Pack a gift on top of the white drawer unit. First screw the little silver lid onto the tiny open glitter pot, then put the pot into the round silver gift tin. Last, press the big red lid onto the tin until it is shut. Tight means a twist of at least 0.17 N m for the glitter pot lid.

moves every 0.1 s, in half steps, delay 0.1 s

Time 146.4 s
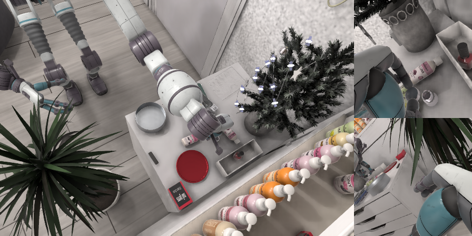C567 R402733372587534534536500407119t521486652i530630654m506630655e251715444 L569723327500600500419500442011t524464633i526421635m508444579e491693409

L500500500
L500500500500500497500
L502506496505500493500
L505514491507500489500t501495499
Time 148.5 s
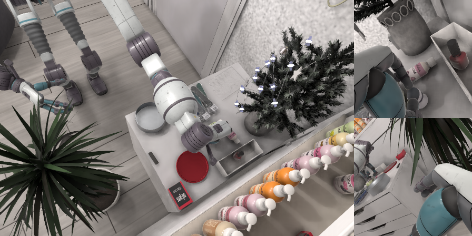C567 R402733372587534534536500407119t521486652i530630654m506630655e251715444 L572730324512599508420514442010t525464633i526422635m508445583e489691405

hold
L501500502
L504500502
L504500502
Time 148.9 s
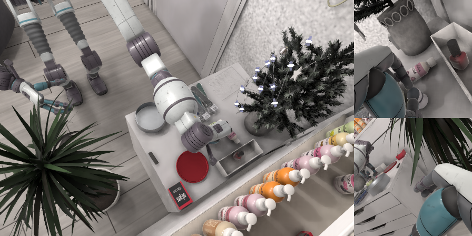C567 R402733372587534534536500407119t521486652i530630654m506630655e251715444 L572729324512599508420514442010t525464633i526422635m508445583e489691405

L504500502
hold
L501500502498500501500
L501502502495500507500
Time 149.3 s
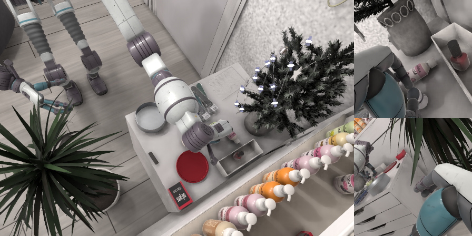C567 R402733372587534534536500407119t521486652i530630654m506630655e251715444 L573729324512599508420514442010t525464633i526422635m508445583e489691405

L502502503492500512500
L502502503490500516500
L501504502490500516500
hold
